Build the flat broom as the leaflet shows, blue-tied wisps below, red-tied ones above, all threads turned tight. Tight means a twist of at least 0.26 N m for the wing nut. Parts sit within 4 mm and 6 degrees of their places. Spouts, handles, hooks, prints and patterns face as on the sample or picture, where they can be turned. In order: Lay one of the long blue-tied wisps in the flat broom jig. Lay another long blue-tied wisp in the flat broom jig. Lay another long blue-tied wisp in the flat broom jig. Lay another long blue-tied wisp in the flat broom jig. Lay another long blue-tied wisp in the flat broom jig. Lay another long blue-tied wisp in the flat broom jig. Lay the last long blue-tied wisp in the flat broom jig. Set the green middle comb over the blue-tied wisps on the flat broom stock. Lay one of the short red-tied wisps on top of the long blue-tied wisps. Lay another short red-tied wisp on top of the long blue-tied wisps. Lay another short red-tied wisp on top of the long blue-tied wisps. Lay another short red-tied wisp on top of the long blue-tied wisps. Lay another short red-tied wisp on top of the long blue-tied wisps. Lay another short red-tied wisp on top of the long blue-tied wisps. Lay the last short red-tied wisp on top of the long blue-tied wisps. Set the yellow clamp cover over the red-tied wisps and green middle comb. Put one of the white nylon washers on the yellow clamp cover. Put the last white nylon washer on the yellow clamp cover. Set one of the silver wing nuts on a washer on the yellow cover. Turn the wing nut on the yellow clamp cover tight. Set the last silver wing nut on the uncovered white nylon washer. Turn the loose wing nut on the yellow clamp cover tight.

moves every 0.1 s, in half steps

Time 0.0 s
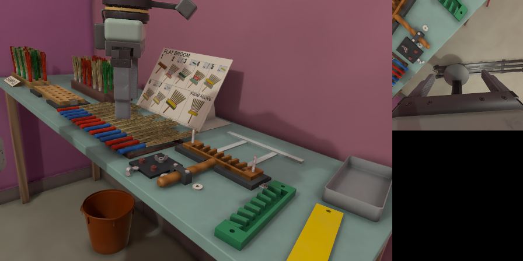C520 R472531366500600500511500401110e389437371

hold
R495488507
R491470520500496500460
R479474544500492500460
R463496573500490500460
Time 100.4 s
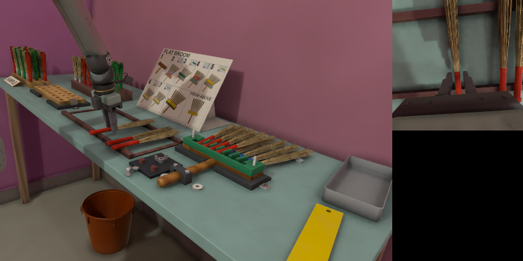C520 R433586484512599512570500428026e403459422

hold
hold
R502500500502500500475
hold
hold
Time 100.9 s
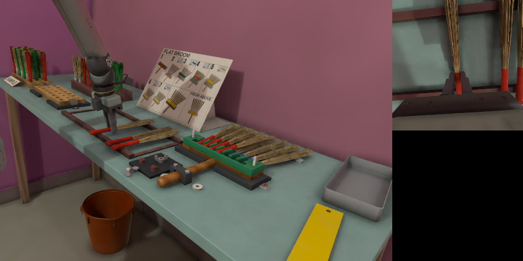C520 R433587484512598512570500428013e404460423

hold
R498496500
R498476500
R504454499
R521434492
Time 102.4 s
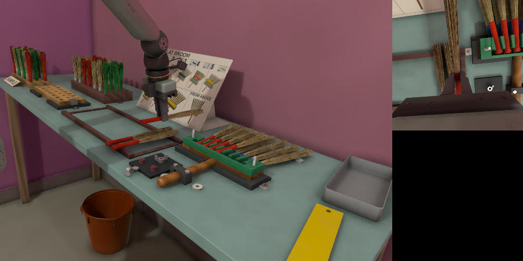C520 R480569467513598512568500426013e422461405

R598500466500502500500
R598500466
R598500466500502498500
R596500466500504498500
R596500466
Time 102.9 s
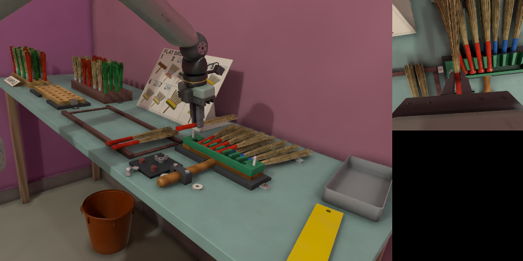C520 R507569458513599511566500425013e435472401

R595500464
R596502466502502500500
R594510468
R584520470500502498500
R561526478
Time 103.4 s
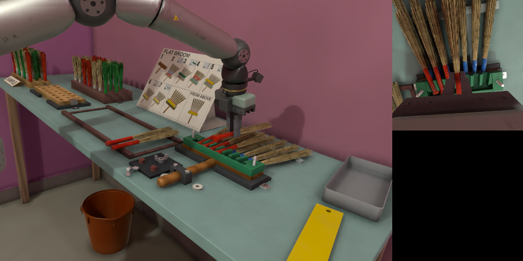C520 R533571448513599511565500424013e448492399

R537526488
R515518495
R504506499
hold
R500500500
R500502500
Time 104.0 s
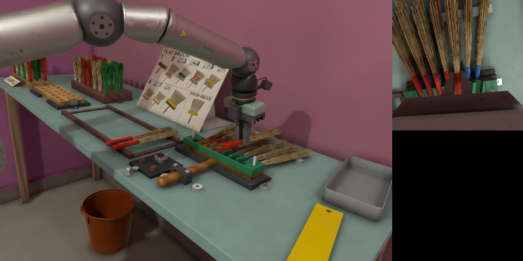C520 R538575447514598511565500424013e451499400

R500516500
R500530500
R500534500
R500528500500500500510
R500516500500500500506
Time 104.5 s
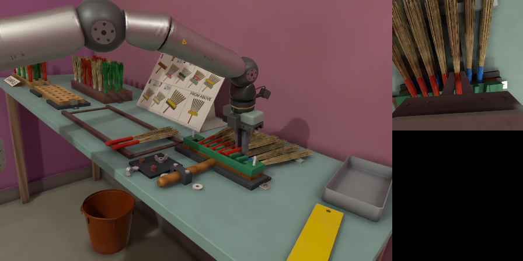C520 R538582447513598511565500424023e452502400

R500500500
R498476498
R489454498
R458448503
R423456513500498500507
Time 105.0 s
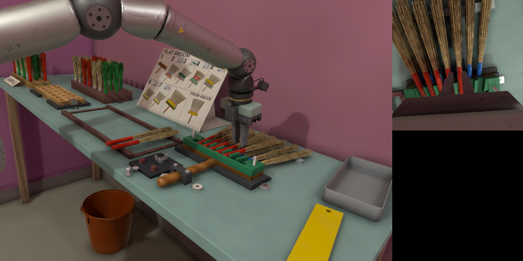C520 R534574447514598511565500424019e449492399

R402474520
R396494523500498502500e452420492
R392504524
R392506522500498502500
R392504522498496500500
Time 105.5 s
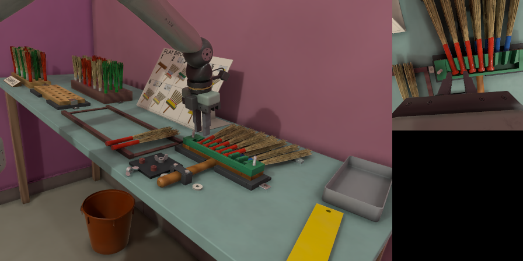C520 R505572453513598512566500425026e435470398

R394504522
R392504524500498502500
R392504524500498502500
R394504522
R394504522500498500500
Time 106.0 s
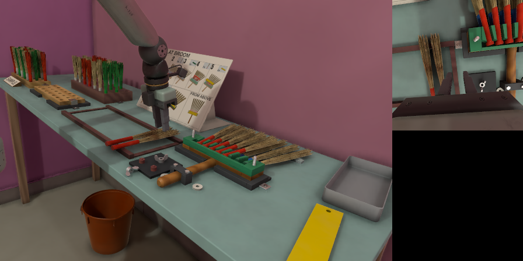C520 R475573459513598512568500426026e420457401

R394506524500496500500
R400510523
R426516516500498502500
R451518510
R476512504
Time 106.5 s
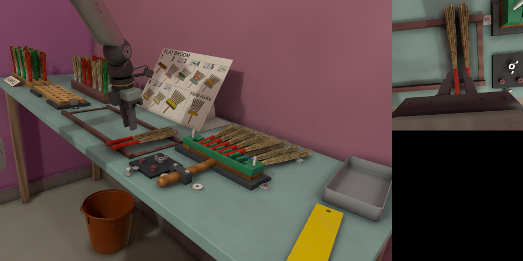C520 R452576464513598512569500428026e409453405

hold
hold
hold
R500514502
R502528502
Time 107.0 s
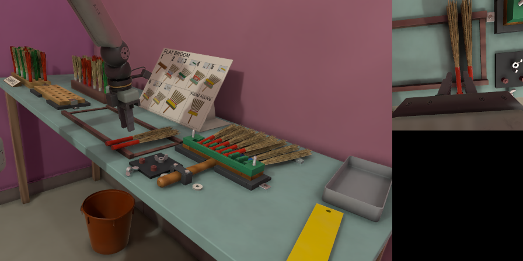C520 R451578464512598512569500428026e409453406

R504534501
R502534502
R502530502
R502524502
R502512502
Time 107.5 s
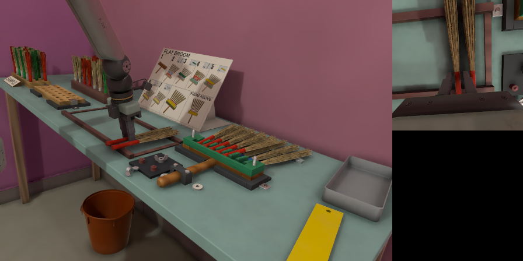C520 R452586464512598512569500428026e413458411

hold
hold
R500500500500500500475
hold
hold
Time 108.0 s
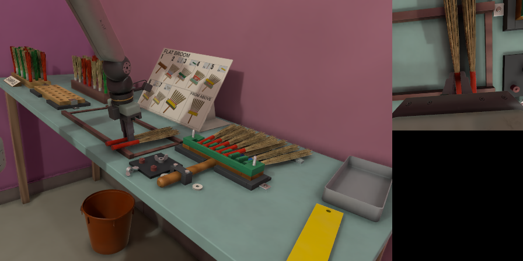C520 R452587465512598512569500428013e413458411

hold
R500496500
R500478500
R504456497
R517432495
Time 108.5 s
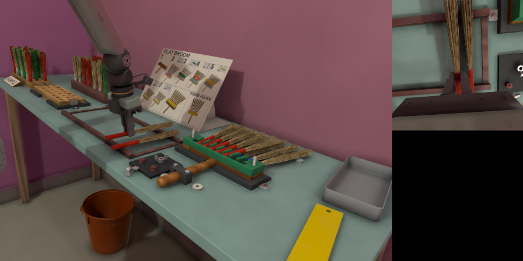C520 R452580464512598512569500428013e411455408

R535420492500502500500
R558430484500504500500
R578450479500506500500
R591474477
R595492476500504500500
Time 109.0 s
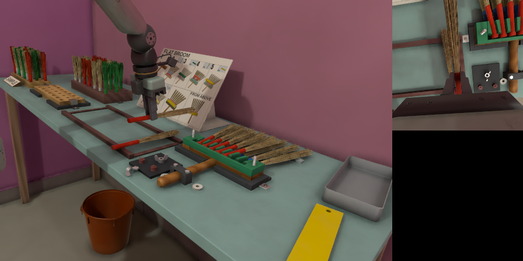C520 R472566459513599512567500425013e414453400

R597500476
R599500473500504498500
R599500473500504498500
R597502474500504500500
R597502476500504500500
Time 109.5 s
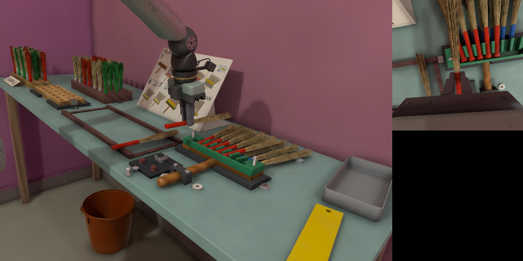C520 R500566452513599511564500423013e428463398

R597500476
R597500474500504498500
R597500474
R599500473502504498500
R597504476502504500500
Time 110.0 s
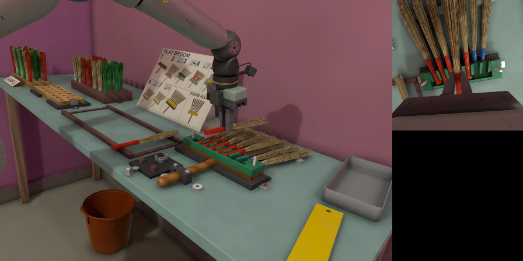C520 R527566445513599511561500421013e442479397

R591520477500504500500
R580536481500504498500
R555538487
R529532493500502498500
R514518498
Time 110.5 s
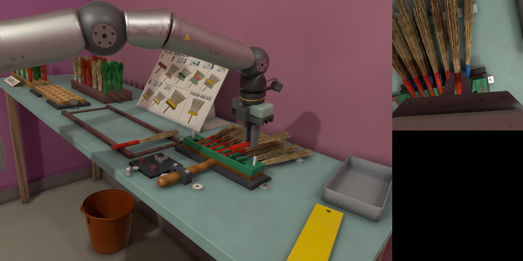C520 R543575441514599510559500419013e453503399

hold
R500500500
hold
R500502500
R500514500
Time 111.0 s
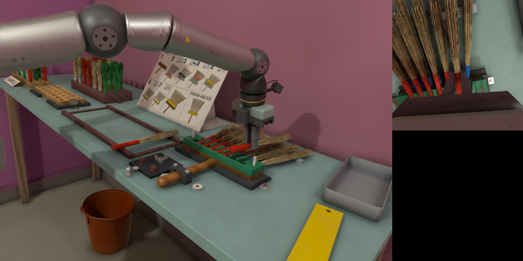C520 R543575441514599510559500419013e453504399

R500530502
R500534502
R500528500500500500510
R500516500500500500506
hold
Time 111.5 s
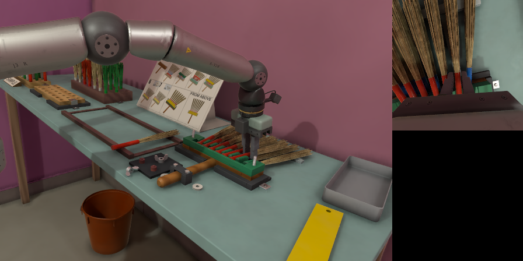C520 R543582441514599510559500419019e454507399

R500500500
R500496498
R497476496
R488454498
R458446505502498498500
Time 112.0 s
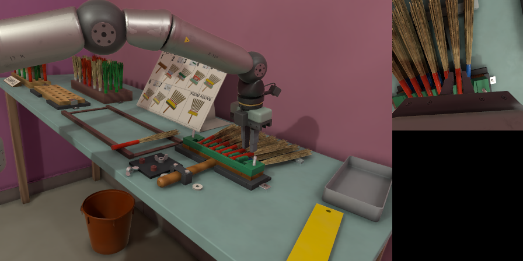C520 R541576441514598510559500419019e453502398

R427454514502496498507
R404474518502496498500
R396496521502496498500e449404486
R392504520502494500500
R392506520502494500500
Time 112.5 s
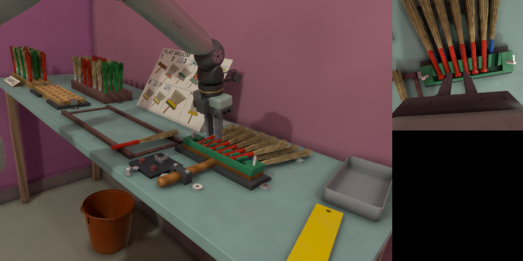C520 R514571446516598513563500422026e439473394

R392506522502496500500
R392506522500496500500
R394504520500496500500
R394504522502494498500
R394504522502494498500
